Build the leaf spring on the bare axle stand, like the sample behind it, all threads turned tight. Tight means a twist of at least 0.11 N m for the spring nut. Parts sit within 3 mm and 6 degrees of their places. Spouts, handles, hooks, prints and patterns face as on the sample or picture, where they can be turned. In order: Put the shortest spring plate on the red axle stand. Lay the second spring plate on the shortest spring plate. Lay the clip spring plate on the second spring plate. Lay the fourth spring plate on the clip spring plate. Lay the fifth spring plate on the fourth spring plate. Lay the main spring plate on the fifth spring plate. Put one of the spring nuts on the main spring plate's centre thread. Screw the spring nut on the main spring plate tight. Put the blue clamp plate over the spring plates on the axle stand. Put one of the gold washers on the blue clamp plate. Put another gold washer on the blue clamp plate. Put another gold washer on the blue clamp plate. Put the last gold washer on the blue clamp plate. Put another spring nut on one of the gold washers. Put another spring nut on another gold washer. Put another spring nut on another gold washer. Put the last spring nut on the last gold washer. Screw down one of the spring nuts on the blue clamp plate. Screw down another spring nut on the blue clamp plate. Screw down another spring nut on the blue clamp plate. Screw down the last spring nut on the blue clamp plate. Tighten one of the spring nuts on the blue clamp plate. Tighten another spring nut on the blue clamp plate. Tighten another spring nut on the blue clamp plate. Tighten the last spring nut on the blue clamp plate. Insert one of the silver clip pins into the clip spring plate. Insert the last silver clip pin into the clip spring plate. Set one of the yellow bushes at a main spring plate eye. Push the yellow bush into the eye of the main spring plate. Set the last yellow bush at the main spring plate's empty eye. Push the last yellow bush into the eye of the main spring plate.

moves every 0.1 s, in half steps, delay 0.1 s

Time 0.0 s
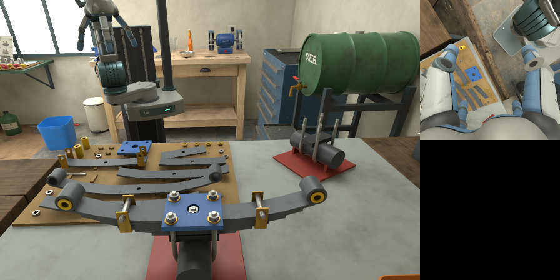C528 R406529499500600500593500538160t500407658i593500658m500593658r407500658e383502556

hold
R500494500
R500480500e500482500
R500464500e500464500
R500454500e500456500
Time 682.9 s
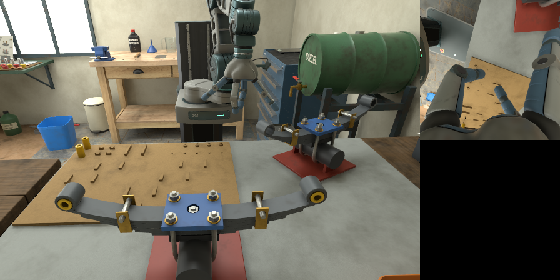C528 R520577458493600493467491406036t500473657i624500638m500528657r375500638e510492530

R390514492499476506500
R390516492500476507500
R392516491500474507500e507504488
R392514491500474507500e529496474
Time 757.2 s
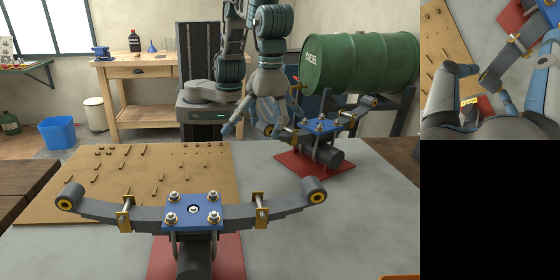C528 R536574412500600500545500411066t500457657i624500638m500543658r376500638e524497482

hold
hold
Rt500504500m500494500
hold
Rt500504500
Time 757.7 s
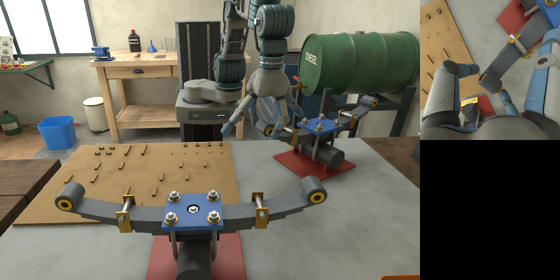C528 R536573412500600500545500411065t500458657i624500638m500542658r376500638e524497482

Rt500504500m500494500
Rt500504500m500494500
Rt500504500
Rt500504500m500494500
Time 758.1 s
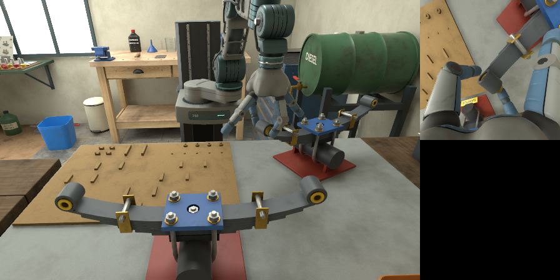C528 R536573412500600500545500411052t500463657i624500638m500535658r376500638e524497482

Rt500504500m500494500
Rt500504500m500494500
Rt500504500m500494500
Rt500504500m500494500
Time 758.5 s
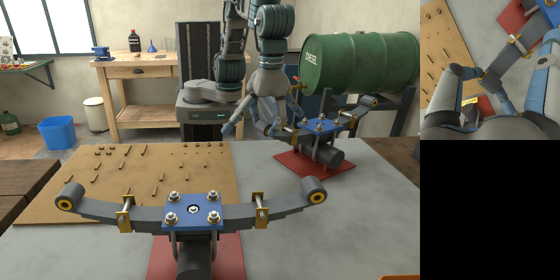C528 R536573412500600500545500411041t500468657i624500638m500528658r376500638e524497482

Rt500501500m500498499
Rt500502499i498500501m500495497r502500501
Ri496500503r504500503
Rt500504499i495500505m500493498r505500504
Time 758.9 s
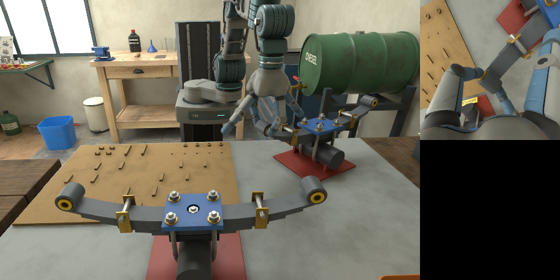C528 R536573412500600500545500411038t500469658i623500639m500526658r377500639e524497482

Ri494500505r506500505
Ri494500505m500494499
Rr505500504
Ri495500503m500494498r505500504
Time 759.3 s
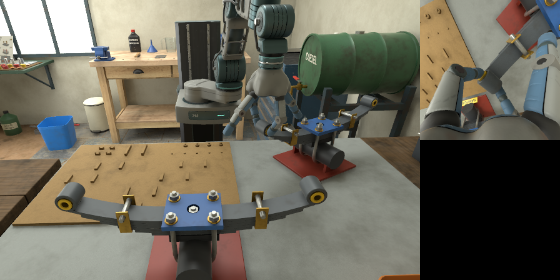C528 R536573412500600500545500411037t500470658i617500644m500526658r383500644e524497482

Rt500507498i495500503m500490496r506500504
Rt500510496i493500505m500485493r507500505
R501500497501500497500i493500504r507500505
R501500497503500493500t500510496i493500504m500485493r507500504
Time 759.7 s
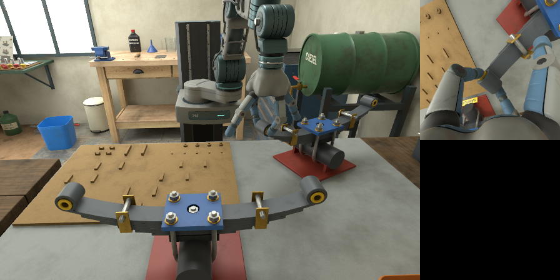C528 R537573412500600500545500411035t500471657i610500649m500525658r390500649e524497482

R498500497505500490500i493500504r507500504
R496500498507500486500t500509497i494500504
R494500499510500482500t500511496i494500503m500482492r506500503
R494502499511500481500t500513495i495500503m500479490
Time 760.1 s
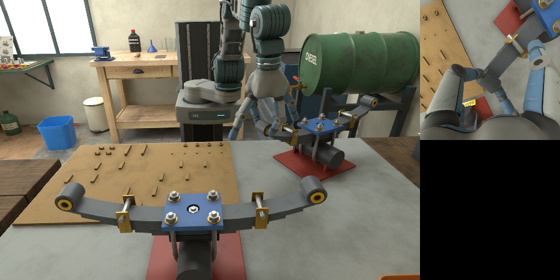C528 R537573411506600503545500411034t500471657i603500653m500525658r397500653e520498479

R494502499510500479500t500515494i496500502m500476488r504500502
R494502499512500478500t500517493m500473486r503500501
R494500499512500478500t500518492m500471484
R493502497510500479500t500519491m500470483
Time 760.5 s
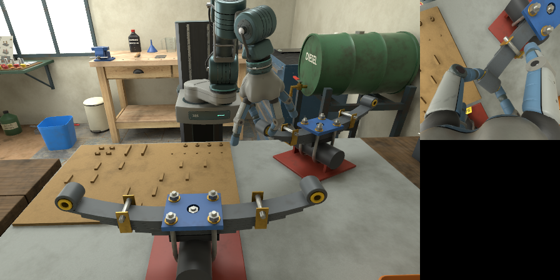C528 R537573411520597510545500411033t500472657i598500656m500524658r401500655e510500470

R494502502510500482500
R494500502507500486500i499500500
R494500502505500490500
hold
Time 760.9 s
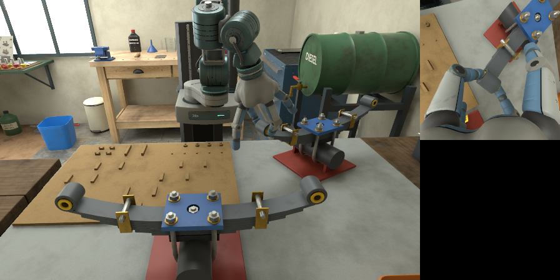C528 R536574411531594516545500411033t500472657i598500656m500524657r403500655e501503461

hold
hold
R497500499
R499500498
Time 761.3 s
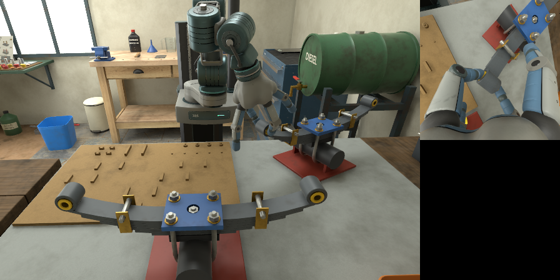C528 R536574411534593517545500411033t500472657i597500656m500524657r403500655e499503460

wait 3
R497500499
R496500500
hold
hold
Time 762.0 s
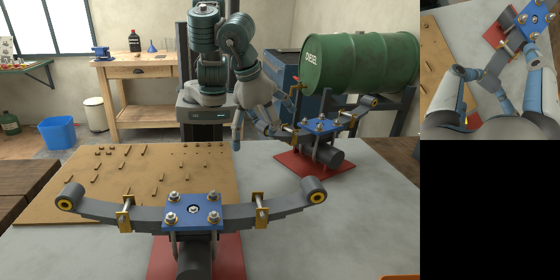C528 R536574411534593517545500411033t500472657i597500656m500524657r403500655e499503460

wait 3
R498500501t500509496m500484492
R500500500t500499500m500499500
Rt500498500m500502500
Rt500496500m500504500
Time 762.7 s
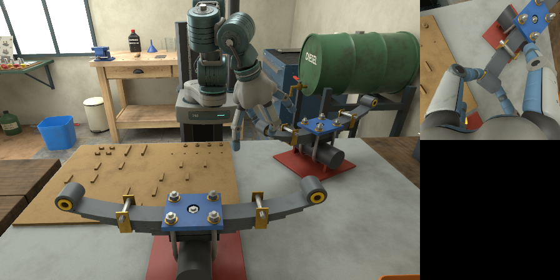C528 R536574411534593517545500411035t500471657i597500656m500525658r403500655e499503460

Rt500490500i508500496m500513499r492500496
Rt500483500i514500492m500520499r486500492
Rt500488501i519500488m500515500r481500488
Rt500496500i517500489m500508500r483500489
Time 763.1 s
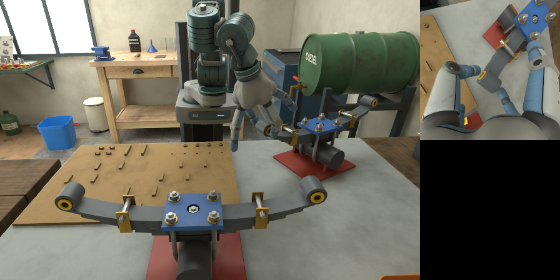C528 R536574411534593517545500411062t500458657i605500651m500539657r394500651e499503460

Ri513500491m500501500r487500491
Rt500502500i509500493r491500493
R500498500i506500495
R500498500497500502500r497500497
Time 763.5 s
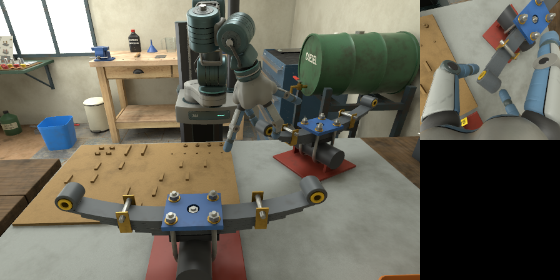C528 R536574411534593517545500411067t500457657i621500641m500543657r378500640e499503460

R500498500492502503500
R502494503486502504500
R502492503479504509500
R500490504473506510500
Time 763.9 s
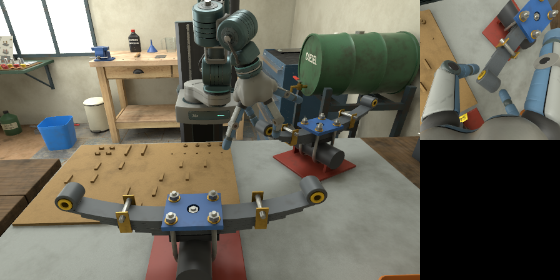C528 R536573411532594510544494410067t500457657i624500638m500543657r376500638e503500466

R500488507469506511500
R497488507467506512500
R497490507466506510500
R499490506466506506500
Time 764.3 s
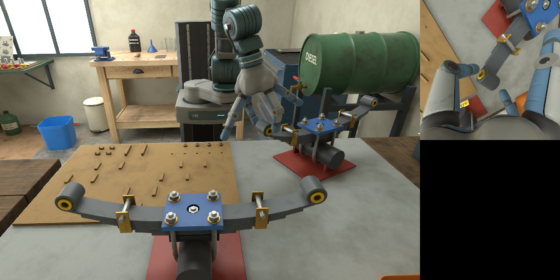C528 R536571412526596488541478412067t500457657i624500638m500543657r376500638e513494485

R499488506465504501500
R499490506466504498500
R499492506468502494500
R500492507469502492500
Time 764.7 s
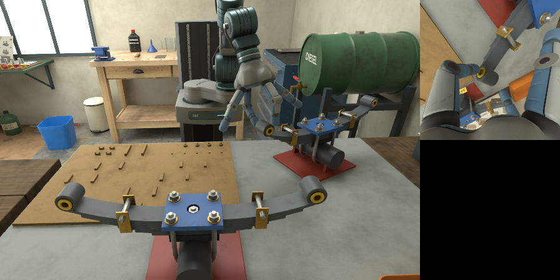C528 R536569412526588461538453420066t500457657i624500638m500543657r376500638e518489505

R499492506470502493500
R500494504475502495500
R501496502481502496500
R501498497489500498500
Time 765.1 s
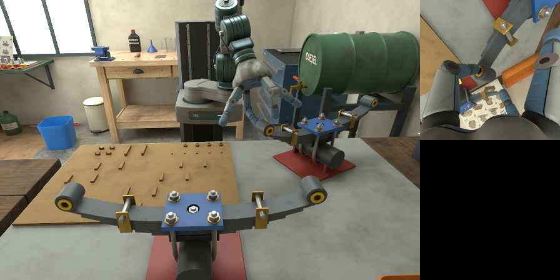C528 R536567413528579446535439429066t500457657i624500638m500543657r376500638e519489513

R504498495
R503500493
R505502492
R503500493
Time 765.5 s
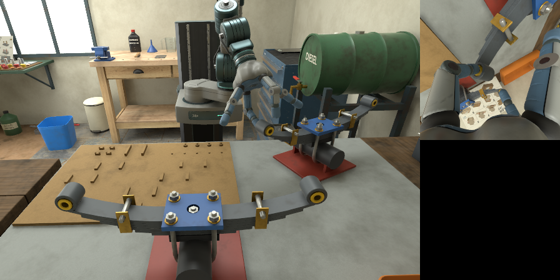C528 R537567411529577443535436431066t500457657i624500638m500543657r376500638e519489514

R503500493
R503500491
R503500491
R503500493
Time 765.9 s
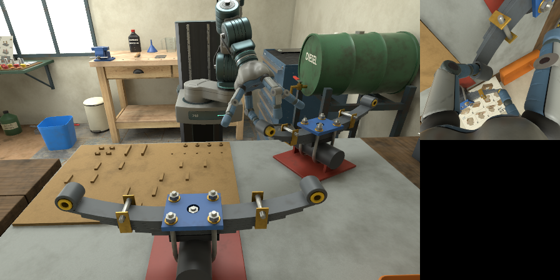C528 R537567410529577443535436431066t500457657i624500638m500543657r376500638e519489512

R501500494
R502500496
hold
hold
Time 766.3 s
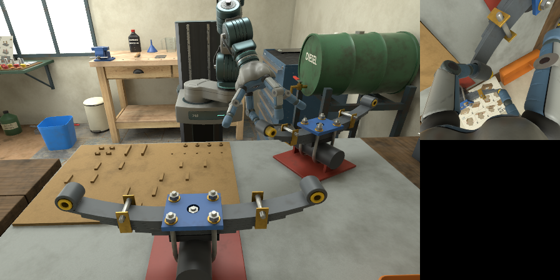C528 R538567409529577443535436431066t500457657i624500638m500543657r376500638e519489511

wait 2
R499500503
R497498507
R493496514
R490494518
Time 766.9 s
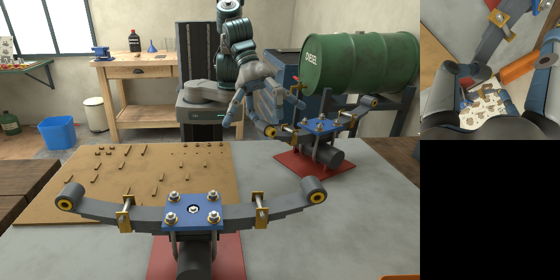C528 R538567409529577443535436431066t500457657i624500638m500543657r376500638e519489512

R489488516504500502500
R491482513512500507500
R496474505520496513500
R502472496526488521500
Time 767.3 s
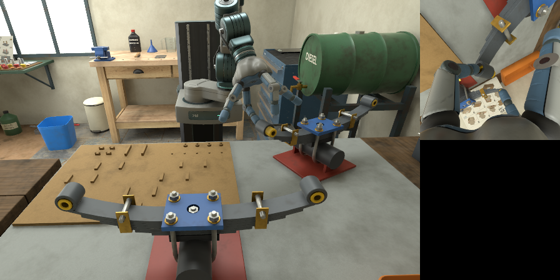C528 R536565413527580446536440429066t500457657i624500638m500543657r376500638e519489515

R505480490523476528500
R506490487517464530500
R505496490511456528500
R505500490509452525500
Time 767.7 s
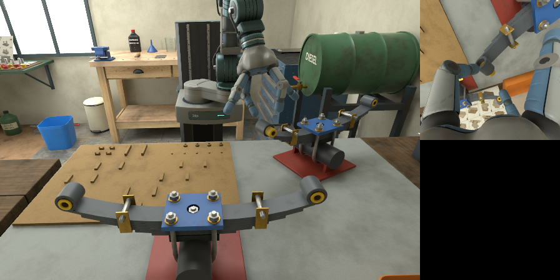C528 R536561412519591463558460429066t500457657i624500638m500543657r376500638e519489506

R506504487508450523500
R506506487507450522500
R507506488506450520500
R505504490507450519500
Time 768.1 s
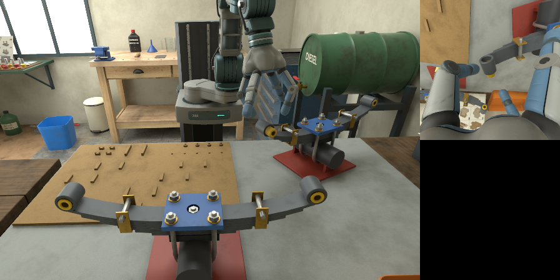C528 R537561410513596475586477454066t500457657i624500638m500543657r376500638e519491497

R505506490509448518500
R504506488508448516500
R507506488509448513500
R505506490510450512500
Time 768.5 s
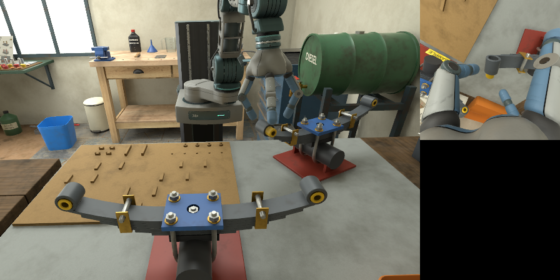C528 R538562408508599485599491490066t500457657i624500638m500543657r376500638e520493488

R504506488510450512500
R505506490509450511500
R506506491510456508500
R505504492508464505500
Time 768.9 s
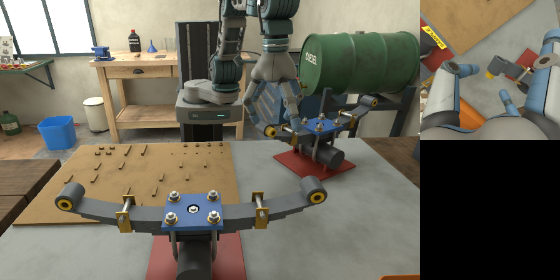C528 R539564406502600495596499527066t500457657i624500638m500543657r376500638e521497479

R501504494505478504500
R501502497504488502500
hold
hold
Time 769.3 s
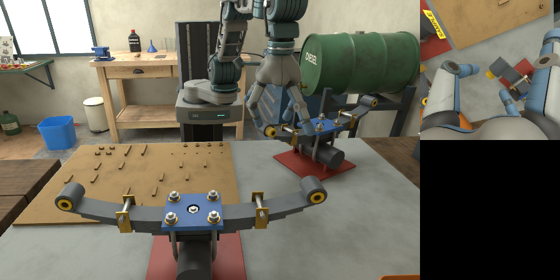C528 R540564405500600500589500545066t500457657i624500638m500543657r376500638e522499474

hold
hold
hold
R500510500t500506500m500494500
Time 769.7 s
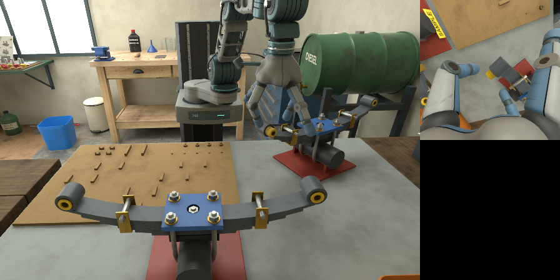C528 R540565405500600501589500545066t500457657i624500638m500543657r376500638e522499474

R500520500t500512500m500488500
R501524502t500512500m500488500
R501524502t500511500m500488500
R500522500t500504499i499500501m500493498r501500501
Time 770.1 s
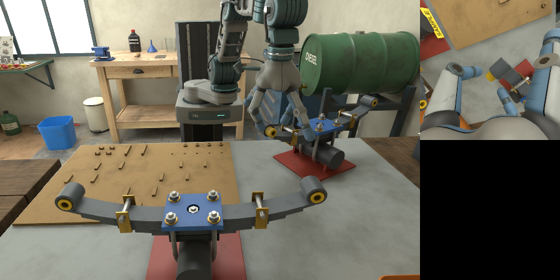C528 R540568405500600501589500545048t500467657i624500638m500534657r376500638e522499474

R500520500t500515494i496500504m500477490r504500504
R500518500t500504499i499500500m500494498r500500501
R500516500t500512495i497500502m500483492r504500504
Rt500497502i502500498m500504503r499500499
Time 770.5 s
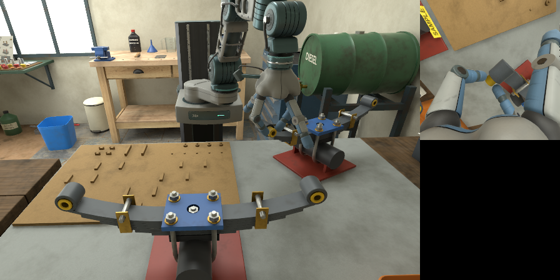C528 R540572405500600501589500545019t500479654i622500640m500517652r378500640e522499474

Rt500501500i497500503m500498500r503500502
Ri493500505r506500505
Rt500502499i493500505m500497499
Rt500501500i493500505m500499500r507500505
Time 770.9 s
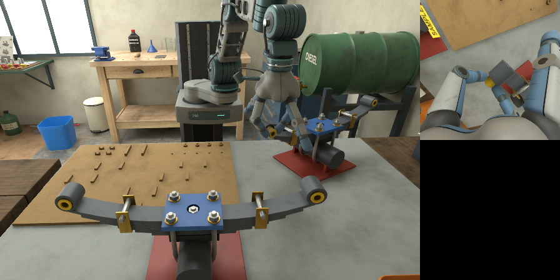C528 R540573405500600501589500545020t500479655i620500642m500518653r380500642e522499474

Rt500499501i493500505m500502502r507500505
Rt500501500m500498500r504500503
Rt500505498i494500504m500491497r506500504
Rt500507497i493500504m500489495r506500504
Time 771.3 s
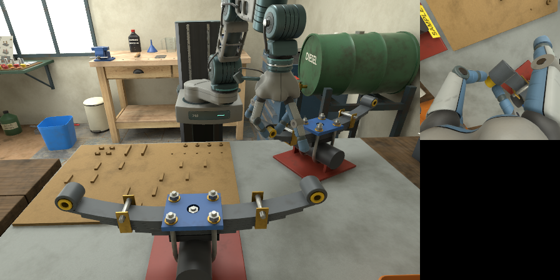C528 R540573405500600501589500545021t500479655i611500648m500519655r388500648e522499474

Rt500508497i493500504m500489495r505500503
Ri493500504r505500503
Ri494500503m500489495r504500502
Ri494500503r504500502
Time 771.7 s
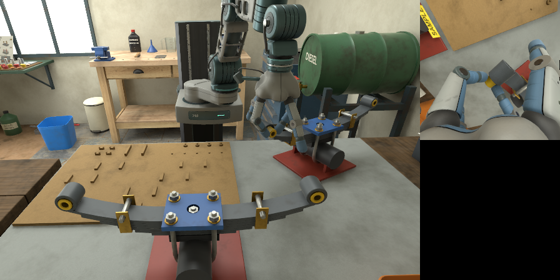C528 R540573405500600501589500545018t500481655i604500652m500517654r394500652e522499474

R501502497t500510496m500484492r504500502
R503502493t500510495i497500502m500483491r504500502
R506502487t500511495r504500502
R507502486m500483491
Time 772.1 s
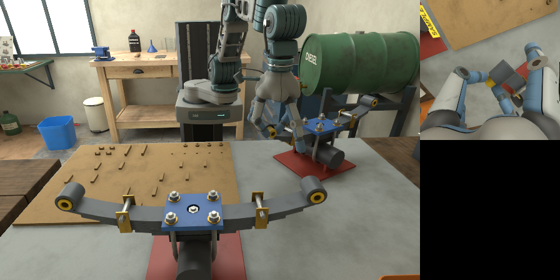C528 R540573404500600501589500545017t500481655i599500655m500517654r398500654e522500473

R505500490r503500501
Ri499500500
hold
hold
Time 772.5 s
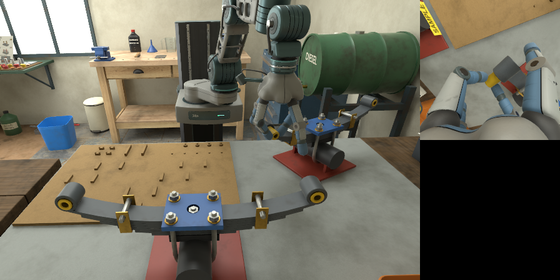C528 R541574402500600501589500545017t500481655i598500656m500517654r402500656e523501471

R501498497501500502500t500519489i502500499m500471481r498500499
R501496494504500502500t500527482m500461469
R505496490504500502500i501500500m500461468r499500500
R507498486t500527482r501500500
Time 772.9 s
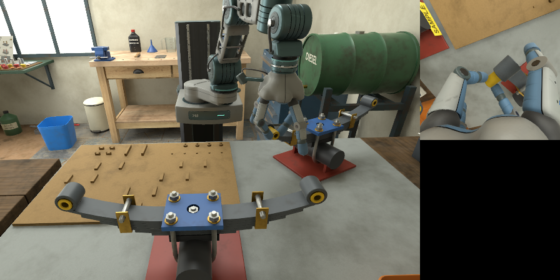C528 R542573402499600502589500545015t500482655i598500655m500516654r402500655e523502470

R508498483i499500501m500461468
R509498485r501500501
R506492487
R505486492
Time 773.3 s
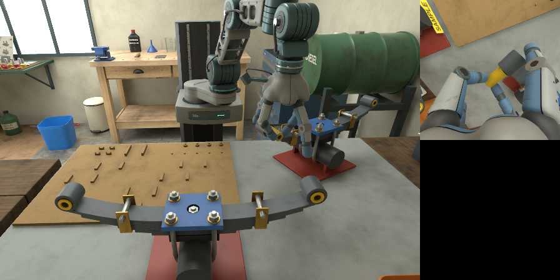C528 R543573398498600503589500545015t500482654i598500656m500516654r402500655e524505466

R503482493
R502482496
R502488496
hold
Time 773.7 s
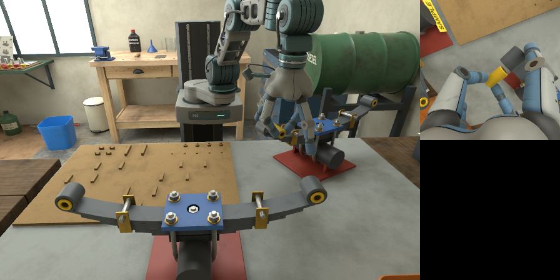C528 R544569397498600503589500545015t500482654i598500656m500516654r402500656e524506464

R500500500
hold
hold
R498506504499496498500e505500511
R497512507496494498500e507494522
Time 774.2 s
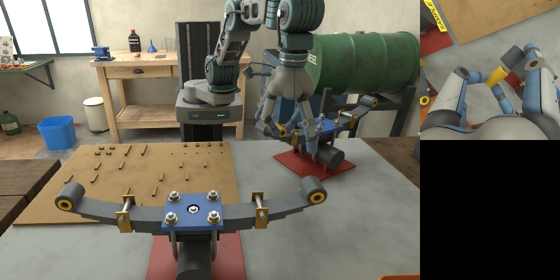C528 R544569397498600503589500545015t500482654i598500656m500516654r402500656e524506464

R498514511496496498500e502490522
R498514508496498498500
R498512504
R498510501
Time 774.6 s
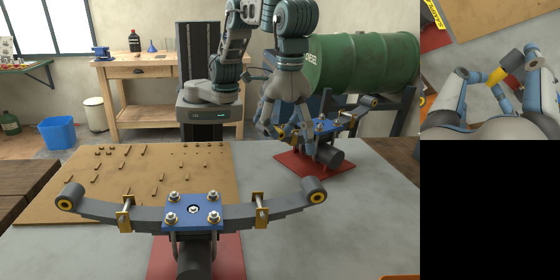C528 R544572398500600500588500548015t500482654i598500656m500516654r402500656e525504468

hold
hold
R500500500
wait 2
R498500504
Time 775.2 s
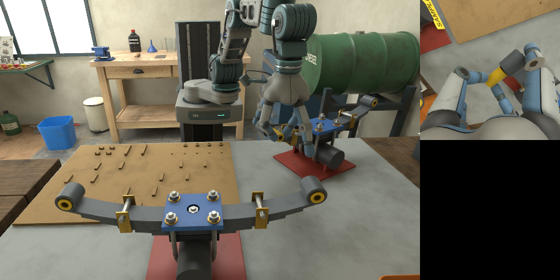C528 R544573399500600500588500548015t500482654i598500656m500516654r402500656e525504468

R497500507
R495500508
R495500508
hold
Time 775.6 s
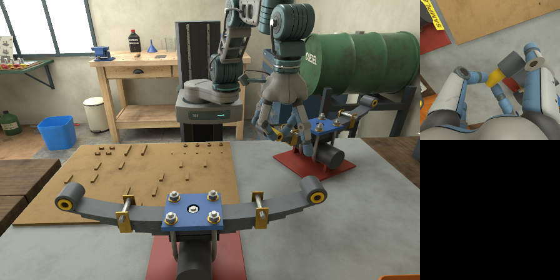C528 R543573400500600499588500548015t500482654i598500656m500516654r402500656e525503470

hold
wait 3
R494500509
R493500514t500526483m500461467r499500499
R493500514
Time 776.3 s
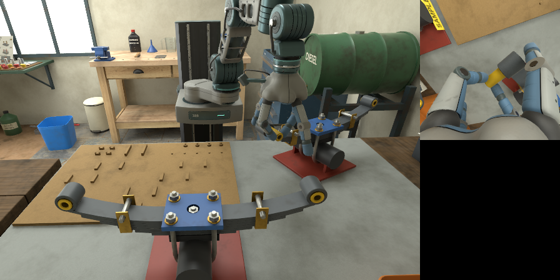C528 R543573400500600499588500548015t500482654i598500656m500516654r402500656e525503470

hold
Rr501500500
hold
hold
R498500504
